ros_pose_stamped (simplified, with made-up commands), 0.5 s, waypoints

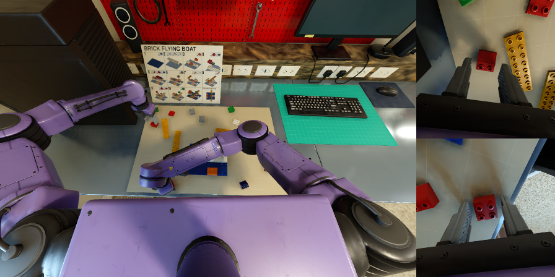R 215 167 31, 0 -1 -100, -90 -43 0, 48. L 546 291 61, 0 0 -100, -32 -95 0, 43. Base. Head -1 63. Camera 113 -1 684, 45 -1 -89, -2 -100 0
right_pose: {position: {x: 0.2153, y: 0.1673, z: 0.0309}, orientation: {x: 0.846, y: -0.533, z: 0.000, w: 0.003}}
right_gripper: {position: 0.0481}
left_pose: {position: {x: 0.5465, y: 0.2906, z: 0.0607}, orientation: {x: 0.987, y: -0.162, z: 0.000, w: 0.000}}
left_gripper: {position: 0.0435}
base: {forward: 0.0000, left: 0.0000, turn_left: 0.000}
head: {pan: -0.022, tilt: 1.102}

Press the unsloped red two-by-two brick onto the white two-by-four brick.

right_pose: {position: {x: 0.2210, y: 0.1630, z: 0.0427}, orientation: {x: 0.864, y: -0.503, z: 0.001, w: 0.003}}
right_gripper: {position: 0.0003}
left_pose: {position: {x: 0.5465, y: 0.2905, z: 0.0607}, orientation: {x: 0.987, y: -0.162, z: 0.000, w: 0.000}}
head: {pan: -0.022, tilt: 1.100}
